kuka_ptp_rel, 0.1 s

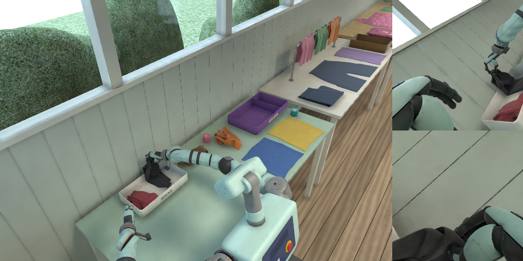R joints 90 29 -54 38 66 -27 19, 836 -100 133, 50 17 -85, 80 29 53, 3, tips 11 35 102, 17 50 104, 4 52 105. L joints 52 94 -36 121 68 -16 37, 564 238 206, 50 -36 -79, -65 45 -62, 52, tips 13 -7 105, 18 -72 105, 3 -72 105. Torso joints 159. Base. Camera -223 630 1267, 55 -59 -59, -76 -65 -5

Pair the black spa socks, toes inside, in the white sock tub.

R: PTP_REL {A1 -0.38, A2 1.25, A3 -1.56, A4 2.49, A5 -1.99, A6 -0.01, A7 3.77}
R: GRIP(0.0)
L: PTP_REL {A1 0.00, A2 0.06, A3 0.01, A4 0.02, A5 0.03, A6 0.04, A7 0.00}
L: GRIP(52.2)
